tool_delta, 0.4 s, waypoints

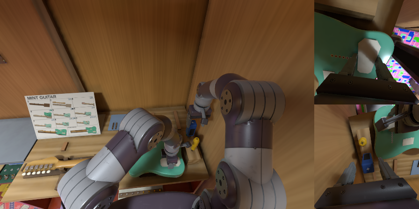R 197 556 430, 0 100 1, -99 0 -10, 66. L 67 725 309, 0 100 0, 10 0 -100, 54. Base. Camera 810, 0 70 72, 100 0 0

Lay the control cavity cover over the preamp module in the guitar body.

R500500500500501500500 L500500496500500500508 B500500500
